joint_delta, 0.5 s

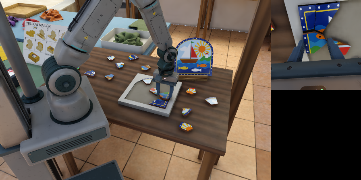R joints -5 37 -3 120 5 23 135, 493 18 48, 0 0 -100, -68 73 0, 52. Torso joints 609. Base. Camera 65 -648 690, 30 73 -62, 91 -41 -3

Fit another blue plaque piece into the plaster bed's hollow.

R506508501501501490494489 B500500500
